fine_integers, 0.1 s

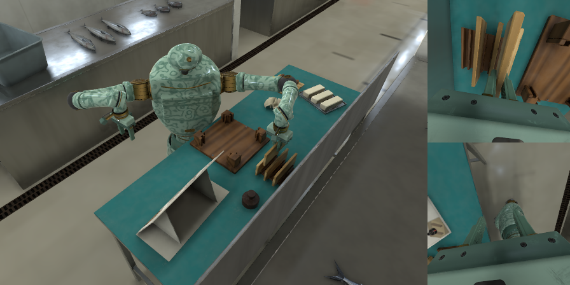R 400 -305 201, 0 0 -100, -70 -71 0, 60. L 544 392 153, 1 1 -100, -76 -65 -2, 12. Base. Camera 1451 -45 1162, -69 10 -71, 15 99 0
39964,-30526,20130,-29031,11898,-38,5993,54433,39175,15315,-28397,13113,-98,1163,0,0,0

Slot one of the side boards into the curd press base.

39954,-30512,20141,-29032,11897,-59,5993,50389,35867,15325,-28486,13154,-40,0,14,-15,-1
